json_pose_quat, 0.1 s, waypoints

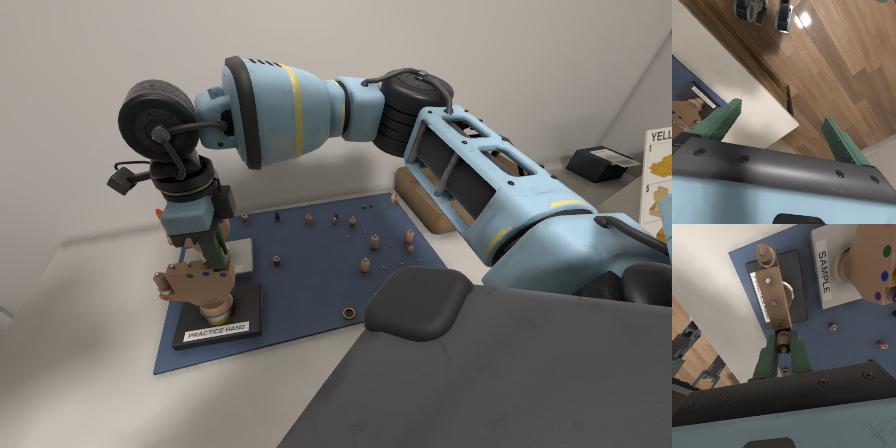R 503 -190 176, -1 -1 -100, 75 -66 0, 16. L 322 173 367, 0 0 -100, 0 100 0, 110. Base. Head -52 40. Camera 176 -68 488, 47 -61 -64, -79 -61 0
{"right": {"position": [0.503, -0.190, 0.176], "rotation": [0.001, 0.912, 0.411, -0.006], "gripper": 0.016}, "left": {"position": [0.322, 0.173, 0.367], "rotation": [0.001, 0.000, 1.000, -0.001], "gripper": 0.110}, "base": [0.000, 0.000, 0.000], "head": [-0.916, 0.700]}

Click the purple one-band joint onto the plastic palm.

{"right": {"position": [0.501, -0.190, 0.172], "rotation": [0.000, 0.912, 0.411, -0.003], "gripper": 0.000}, "left": {"position": [0.322, 0.174, 0.366], "rotation": [0.000, 0.000, 1.000, 0.000]}, "base": [0.000, 0.000, 0.001], "head": [-0.915, 0.696]}
